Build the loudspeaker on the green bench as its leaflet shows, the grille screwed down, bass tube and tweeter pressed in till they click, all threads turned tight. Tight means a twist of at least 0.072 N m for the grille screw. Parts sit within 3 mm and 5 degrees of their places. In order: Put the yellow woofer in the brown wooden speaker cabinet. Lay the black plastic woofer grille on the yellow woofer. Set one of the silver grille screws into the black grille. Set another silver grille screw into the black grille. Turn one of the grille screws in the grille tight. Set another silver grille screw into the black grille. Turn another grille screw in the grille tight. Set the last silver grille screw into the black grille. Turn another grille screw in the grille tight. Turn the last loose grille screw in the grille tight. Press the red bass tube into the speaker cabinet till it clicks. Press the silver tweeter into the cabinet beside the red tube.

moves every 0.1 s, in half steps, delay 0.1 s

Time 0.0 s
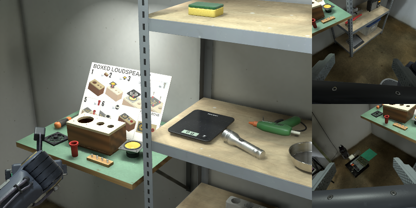C523 R420648494467550580594509532110e397639384 L322649542585551508511497401110e261625460

hold
B502500499
B509500495
B518501490
B527502485
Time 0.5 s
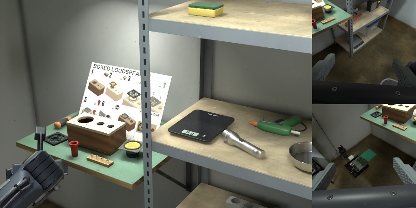C523 R422648497469549581595509530110e397639387 L325649547585551507509498400110e262625465

B535502480
B543501476
B550501472
B555501468
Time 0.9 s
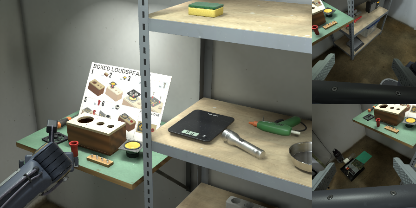C523 R429648508474550583597509524110e397639400 L336649564586551501503498400110e267625487

R500500500 L500500500 B562502464
B566502463
B569502461
B570501460
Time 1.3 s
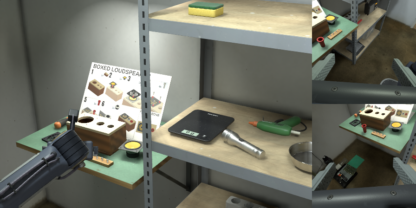C523 R443648525484550585599509513110e399639421 L356649591585551491492497400110e280625523

B569501461
B570502461
B567502462
B565502463
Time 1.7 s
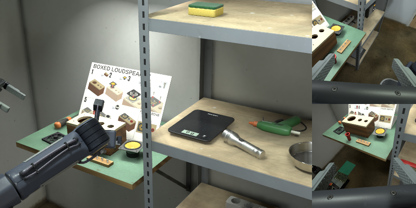C523 R459648541494550587600509502110e403639443 L380649617584551481480497402110e297625558

B560501466
B556501468
B549501472
B540502477
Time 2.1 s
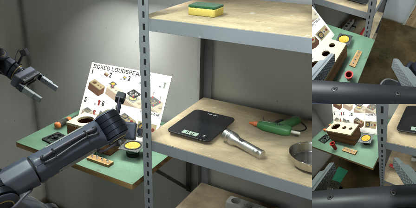C523 R474648553502550587599509492110e409639461 L403649636581552473471497404110e314625585

B532502482
B524501486
B516500491
B508500496
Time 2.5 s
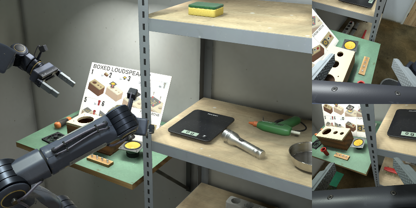C523 R480648557506550587599509488110e411639468 L414649643580552470466497406110e322625597

hold
hold
hold
hold
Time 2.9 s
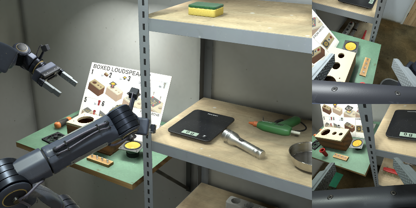C523 R481648557506550587599509488110e412639469 L414649644580551470466497406110e323625597

R500498500 L500498500
R498490499e500490500 L498490499e500490500
R498478499e500478500 L498478499e500478500
R500468500e500468500 L500468500e500468500
R500460500e500462500 L501460498e500462500
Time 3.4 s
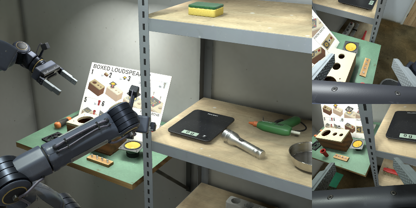C523 R481645557506550587599509488110e412635469 L414646644580551470466497406110e323621597

R500450500e502456501 L501450498e500458500
R499450497e501456503 L498448499e500458500
R501452498e500456500 L498452499e500458500
R500456500e500458500 L500456500e500458500
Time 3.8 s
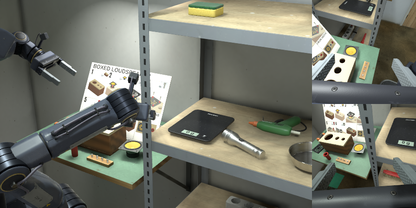C523 R481634557506550587599509488110e412626469 L414635643580552470466498406110e322612597

R500456500e500458500 L500456500e500458500
R500454500e500458500 L500456500e500458500
R500460500e500460500 L500460500e500458500
R498460499e500460500 L500460500e500460500
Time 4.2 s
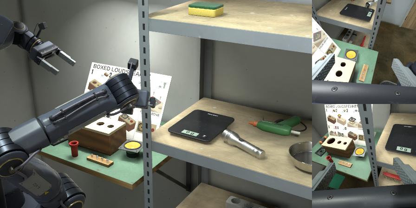C523 R481624557506550587599509488110e412617469 L414625644580552470466498406110e323603597

R498460499e498460499 L498460499e500458500
R498458499e500458500 L498460499e500458500
R500460500e500458500 L500458500e500458500
R501460498e500460500 L500460500e500460500
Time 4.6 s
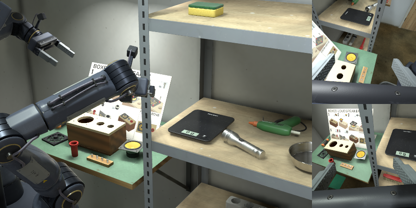C523 R480616557506550587599509488110e412608469 L414617644580551470466497406110e323594597

R501458498e500460500 L500458500e500460500
R500458500e500460500 L498458499e500458500
R500460500e500458500 L499458497e500458500
R498460499e500458500 L501460498e500458500
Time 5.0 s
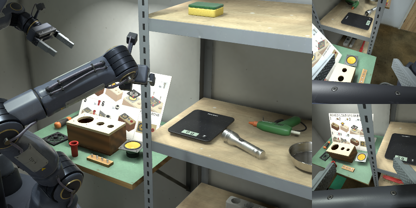C523 R481607557506550587599509488110e412599469 L414608644580552470466497406110e323585597

R498462499e498460499 L500462500e500458500
R500468500e499462497 L500470500e500458500
R500480500e499472497 L498480499e498470499
hold
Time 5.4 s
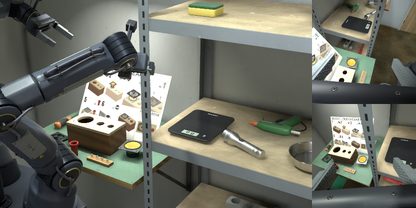C523 R481600557506550587599509488110e412591469 L414601643580551470466497406110e322577597

R498498499
hold
hold
L500498500
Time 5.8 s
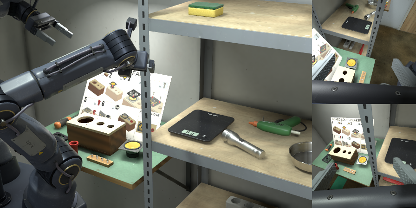C523 R481600557506550587599509488110e412591469 L414601644580551470466497406110e322577597

hold
L500502500502502501500
L504510500507504503500
L509524500513508506500
L511538501521514508500
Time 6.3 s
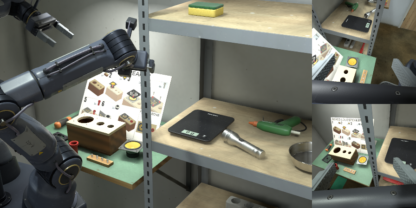C523 R481600557506550587599509488110e412591469 L415603644578555470463501407110e323576598

L513548502526520510500
L516558503533526514500
L518570504539534516500
L516578503545542517500
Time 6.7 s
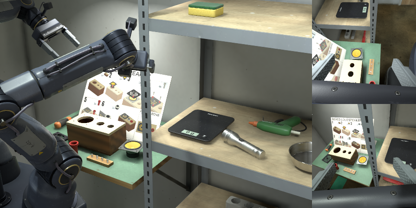C523 R481600557506550587599509488110e412591469 L418616644566569471445518419110e328576602

L516584503549550519500
L513588504552558521500
L514590509556568522500
L510590511555576524500
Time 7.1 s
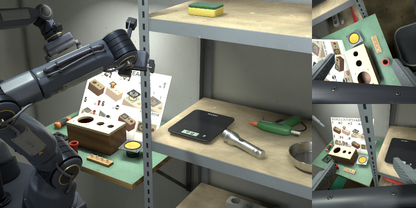C523 R481600557506550587599509488110e412591469 L422636646542588478413532461110e337576608

L512588512554586526500
L513584515554594526500
L516576517551600527500
L522572519550608530500
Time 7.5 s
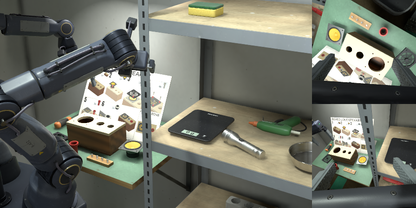C523 R481600557506550587599509488110e412591469 L425654649513599497409513538110e350577614

L529562518544610532500
L534558516541616535500e574512507
L541550515537614538500e572514501
L551546509538616540500
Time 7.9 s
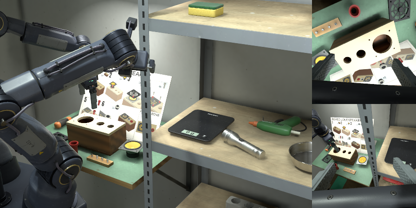C523 R481600557506550587599509488110e412591469 L433667653496597525471475592110e366580617

L558540503536616541500
L563536494533614542500
L566532487528606542500
L567530481528600542500
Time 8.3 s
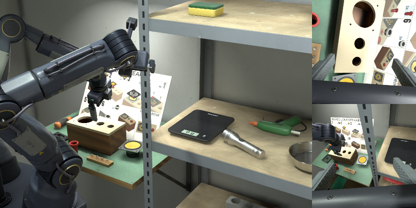C523 R481600557506550587599509488110e412591469 L447676652499586551558459570110e380585616

L566528474528594540500
L562528468527588537500e546522491
L557524465526578534500e541522493
L554522461525570532500e537520491
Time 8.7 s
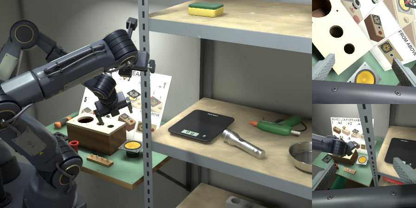C523 R481600557506550587599509488110e412591469 L461682646513576563596475510110e391590614

L547520462520562527500
L538518467517552524500
L529514472516542519500
L522510477512530512500
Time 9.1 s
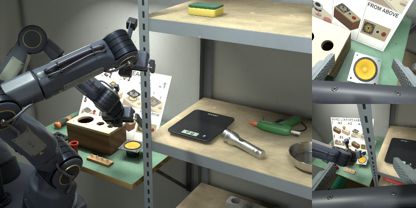C523 R481600557506550587599509488110e412591469 L470686639526571566595495468110e397593612

L511506485507518508500
L503502493503508504500
hold
hold
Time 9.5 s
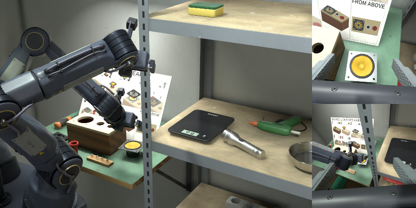C523 R481600557506550587599509488110e412591469 L472687637528570566592500460110e398594611

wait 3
L497496501
L496496500
hold
hold
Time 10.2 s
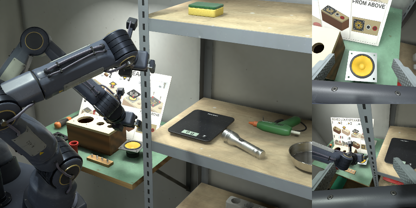C523 R481600557506550587599509488110e412591469 L472687637528570566592500460110e398593611

hold
L497506501
L497514501
L497524501e512514508
L498532499500502500500
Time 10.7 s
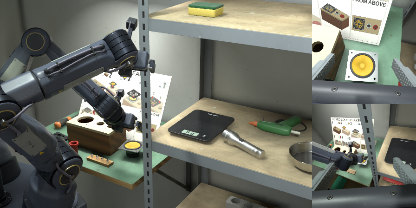C523 R481600557506550587599509488110e412591469 L472690637528570566592500460110e399595611

L498528499
L498518499
hold
hold
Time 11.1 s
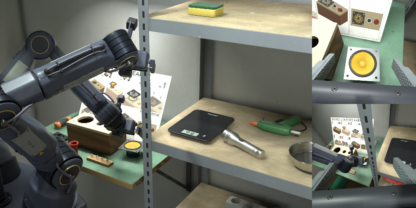C523 R481600557506550587599509488110e412591469 L472695637529570566591500460110e402597612

hold
L500510504500500500484
L502524510
L504540515
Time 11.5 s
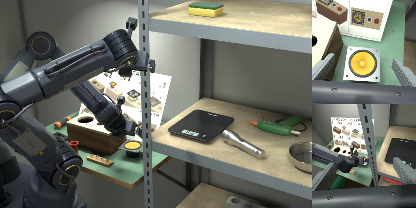C523 R481600557506550587599509488110e412591469 L472697638529570566591500460110e403599612

L506550520500498500500
L506544516
L500530509
L498512504
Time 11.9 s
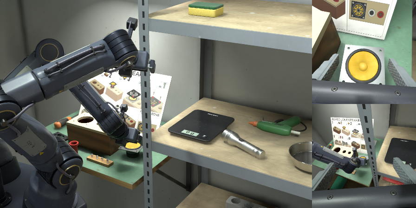C523 R481600557506550587599509488110e412591469 L473706641528570566592501461094e408605613

L497502501
hold
L498498499498500499480
L498498499
hold
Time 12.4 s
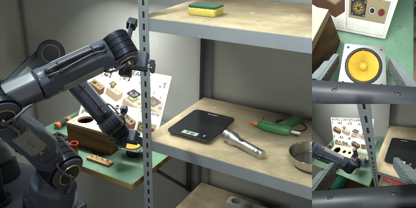C523 R481600557506550587599509488110e412591469 L473707641528570565592500461086e408605613

hold
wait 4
L496486498
L495470496
L495442497503502499500
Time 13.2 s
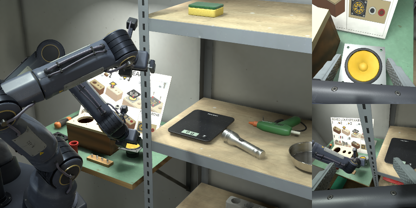C523 R481600557506550587599509488110e412591469 L473705641528571565592500461085e407603613

L494418499
L493398501500502500500
L489392504500504500500
L485388508
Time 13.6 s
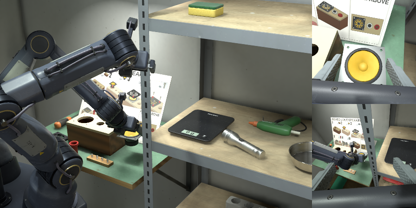C523 R481600557506550587599509488110e412591469 L472687641529570565591500459085e395593613

L481390511501504498500
L473392518
L462402524500504500500
L443414535500504500500
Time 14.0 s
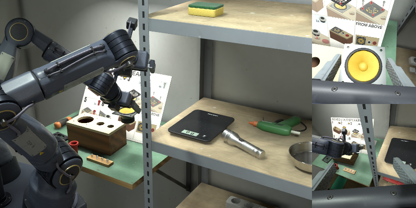C523 R481600557506550587599509488110e412591469 L468665644531570564590500456085e379584613

L429432546500504500500
L418458552
L412478555503502499500
L410490559503504499500
